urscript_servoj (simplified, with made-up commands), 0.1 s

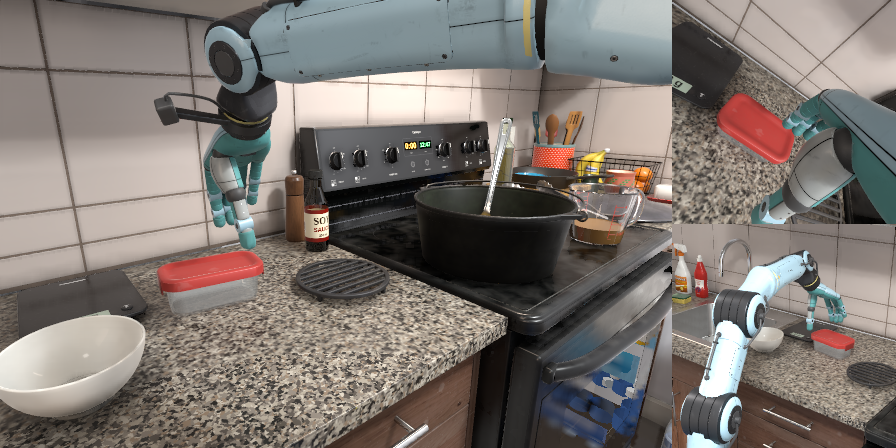R joints -62 19 10 63 -22 57 31, 659 663 1066, 5 -6 -100, 80 60 0, 108, tips 18 -7 148, 25 119 149, 5 119 149, -15 119 145, -33 119 124. Camera 100 440 1234, 95 12 -27, 12 -99 -1
servoj([-1.0859, 0.3289, 0.1665, 1.1030, -0.3854, 0.9994, 0.5394])
rq_move(14)
set_thumb([0.018, -0.007, 0.148])
set_index([0.025, 0.119, 0.149])
set_middle([0.005, 0.119, 0.149])
set_ring([-0.015, 0.119, 0.145])
set_little([-0.033, 0.119, 0.124])

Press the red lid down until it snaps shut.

servoj([-1.0682, 0.2464, 0.1691, 1.1652, -0.3702, 1.0137, 0.5100])
set_little([-0.033, 0.120, 0.124])
